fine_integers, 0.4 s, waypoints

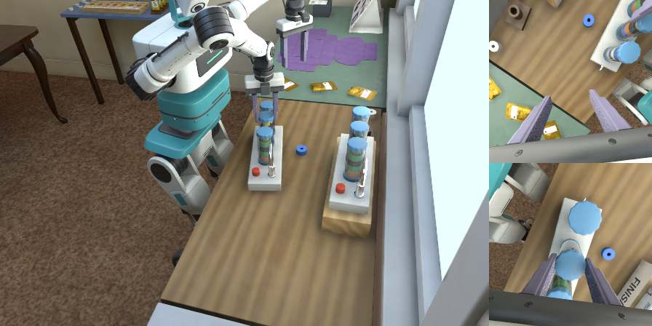R 311 33 171, 0 1 -100, 87 49 0, 54. L 319 286 273, 0 0 -100, -57 -82 0, 74. Base. Camera 795 -985 946, -38 65 -66, 89 45 -7
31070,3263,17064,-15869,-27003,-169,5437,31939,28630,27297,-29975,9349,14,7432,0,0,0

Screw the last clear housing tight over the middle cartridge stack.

31188,3085,16964,-15884,-26988,-28,6487,32002,28597,27281,-29975,9348,24,7432,-17,0,-1
